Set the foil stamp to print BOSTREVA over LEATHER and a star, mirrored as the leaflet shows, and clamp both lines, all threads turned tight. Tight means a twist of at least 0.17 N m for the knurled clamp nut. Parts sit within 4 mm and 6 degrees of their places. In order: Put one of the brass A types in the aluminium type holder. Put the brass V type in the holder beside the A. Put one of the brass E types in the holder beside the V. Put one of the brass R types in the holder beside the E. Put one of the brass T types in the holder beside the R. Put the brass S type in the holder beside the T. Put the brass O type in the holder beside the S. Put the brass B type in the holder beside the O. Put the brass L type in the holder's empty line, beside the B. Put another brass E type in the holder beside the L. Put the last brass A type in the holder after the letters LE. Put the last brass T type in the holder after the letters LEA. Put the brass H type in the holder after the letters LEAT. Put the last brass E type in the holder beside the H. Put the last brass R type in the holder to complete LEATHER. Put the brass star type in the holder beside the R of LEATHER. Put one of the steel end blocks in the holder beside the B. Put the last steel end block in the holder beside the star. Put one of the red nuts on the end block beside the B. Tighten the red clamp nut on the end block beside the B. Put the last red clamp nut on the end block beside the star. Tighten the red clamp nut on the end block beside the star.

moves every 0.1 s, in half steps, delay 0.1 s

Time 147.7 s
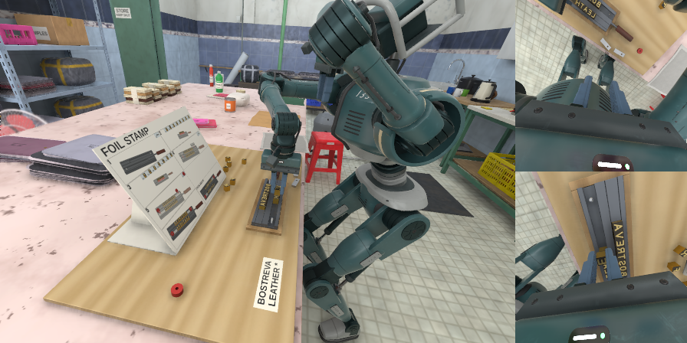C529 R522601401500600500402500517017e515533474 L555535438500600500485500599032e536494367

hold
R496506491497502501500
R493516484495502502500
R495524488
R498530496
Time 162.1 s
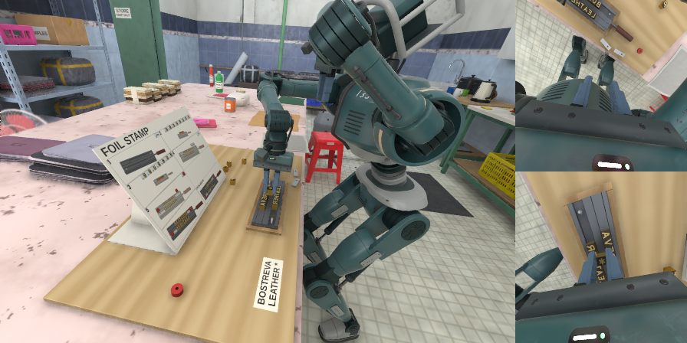C529 R518601396497599488402500520017e514534476 L555535438500600500485500599032e536493367

R508500482
hold
hold
hold
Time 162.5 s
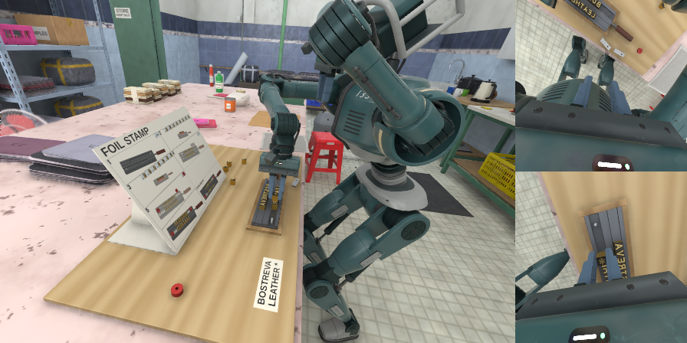C529 R520601392497599485402500519017e515534474 L555535438500600500485500599032e536493367

R499508493498498499500
R501516487
R500526488
R499532497
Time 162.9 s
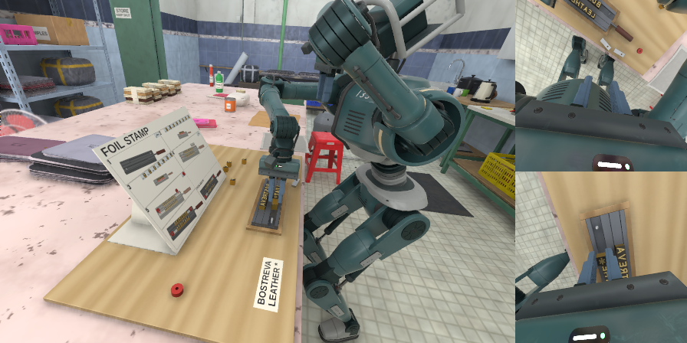C529 R520605390498599485402500518017e515536472 L555535438500600500485500599032e536493367

R500530500
R500520500
R500516500
R499516502
